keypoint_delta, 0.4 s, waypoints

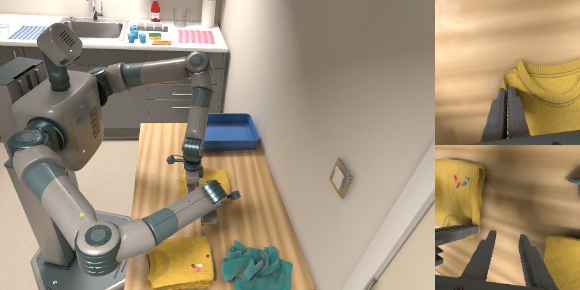R 27 916 780, -6 88 47, 12 47 -87, 39. L -29 997 923, 1 100 -8, -13 8 99, 3. Base. Camera 1798, 5 61 79, 100 -8 0

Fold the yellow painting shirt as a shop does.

R500500500 L507465516503500488499499497
